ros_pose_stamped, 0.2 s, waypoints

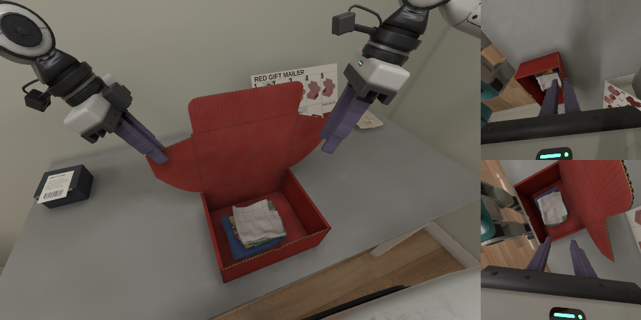R 405 -294 317, 0 23 -97, 87 -47 -11, 44. L 494 64 286, -4 -42 -91, 100 -10 0, 12. Base. Head -16 46. Camera 148 -22 587, 67 -19 -72, -28 -96 0
right_pose: {position: {x: 0.4054, y: -0.2935, z: 0.3166}, orientation: {x: -0.857, y: -0.503, z: -0.057, w: 0.100}}
right_gripper: {position: 0.0437}
left_pose: {position: {x: 0.4936, y: 0.0639, z: 0.2858}, orientation: {x: 0.723, y: 0.656, z: -0.160, w: 0.146}}
left_gripper: {position: 0.0117}
base: {forward: 0.0000, left: 0.0000, turn_left: 0.000}
head: {pan: -0.280, tilt: 0.801}

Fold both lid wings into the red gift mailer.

right_pose: {position: {x: 0.4363, y: -0.3291, z: 0.3296}, orientation: {x: -0.796, y: -0.585, z: -0.093, w: 0.123}}
right_gripper: {position: 0.0477}
left_pose: {position: {x: 0.4934, y: 0.0640, z: 0.2858}, orientation: {x: 0.724, y: 0.654, z: -0.161, w: 0.146}}
left_gripper: {position: 0.0000}
base: {forward: 0.0006, left: 0.0001, turn_left: 0.001}
